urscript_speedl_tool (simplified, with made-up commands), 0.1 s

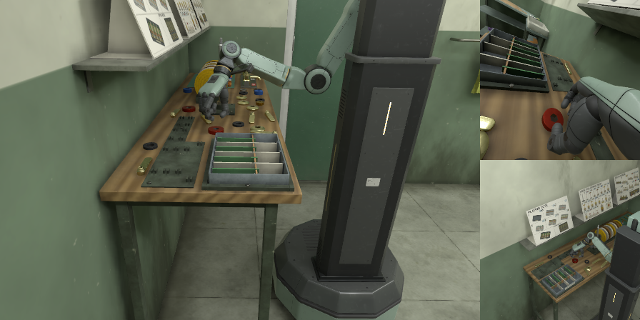R -77 368 1117, 6 99 -13, -57 -8 -81, 23, tips 22 27 129, 22 85 131, 8 52 90, -14 49 79. Base. Camera 407, 1 43 90, 100 -2 0

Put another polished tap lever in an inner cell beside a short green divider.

speedl(in_tool([-0.239, -0.109, 0.008, -0.02, -0.33, 1.08]), a=5)
rq_move(203)
set_thumb([0.000, 0.000, 0.000])
set_index([0.000, 0.000, 0.000])
set_middle([0.000, 0.000, 0.000])
set_ring([0.000, 0.000, 0.000])
set_base([0.000, 0.000, 0.00])
